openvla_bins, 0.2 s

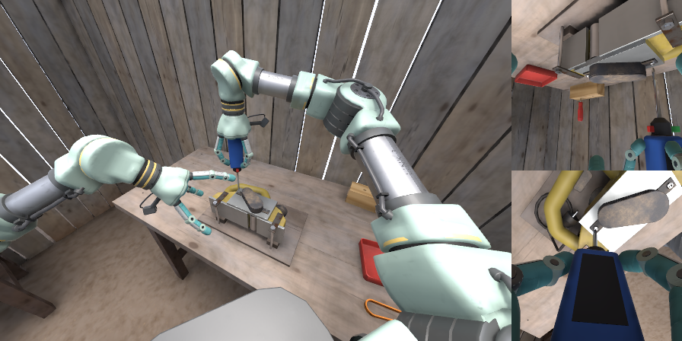R -61 -32 538, -2 81 58, -22 57 -79, 41, tips 0 -29 146, 26 15 146, -22 13 145. L -120 79 462, 65 42 63, -65 -12 75, 142, tips 0 82 147, 71 -41 147, -71 -41 147. Base. Head -21 36. Camera 561, 0 -81 -59

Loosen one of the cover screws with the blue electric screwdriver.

128 130 129 128 128 128 46 128 128 128 128 128 128 128 128 128 128 128 128 128 128 128 255 128 128 128 128 128 128 128 128 128 128 128 128 128 128
